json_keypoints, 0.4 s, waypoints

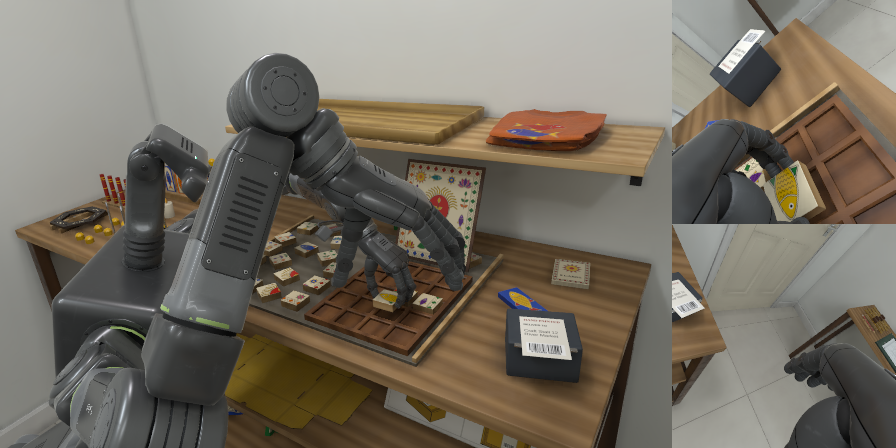R 490 -291 1174, 0 0 -100, 100 0 0, 96, tips 15 -12 123, 21 106 124, 4 106 125, -13 107 122, -28 104 102. L 509 162 860, 1 -1 -100, -81 58 -2, 44, tips 15 -16 124, 23 -75 125, 6 -75 125, -10 -42 56, -22 -42 51. Base. Camera 454 -778 1450, -4 91 -40, 100 1 -9
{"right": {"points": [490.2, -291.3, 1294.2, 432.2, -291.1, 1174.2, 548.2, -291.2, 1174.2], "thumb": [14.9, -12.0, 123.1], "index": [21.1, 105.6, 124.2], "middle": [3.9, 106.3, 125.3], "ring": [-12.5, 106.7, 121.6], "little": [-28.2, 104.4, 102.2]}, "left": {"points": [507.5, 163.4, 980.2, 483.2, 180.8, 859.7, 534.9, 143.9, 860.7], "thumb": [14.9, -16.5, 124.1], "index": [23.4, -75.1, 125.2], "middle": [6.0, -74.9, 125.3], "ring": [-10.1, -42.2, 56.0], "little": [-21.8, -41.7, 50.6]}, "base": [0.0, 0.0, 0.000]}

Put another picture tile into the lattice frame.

{"right": {"points": [490.3, -291.3, 1294.0, 432.3, -291.3, 1174.0, 548.3, -291.3, 1174.0]}, "left": {"points": [507.8, 165.0, 979.7, 489.5, 178.0, 859.4, 529.1, 149.9, 860.1], "thumb": [15.3, -28.4, 122.2], "index": [22.8, -69.1, 124.3], "middle": [6.0, -68.8, 124.0], "ring": [-10.6, -41.7, 56.6], "little": [-21.1, -40.9, 51.2]}}
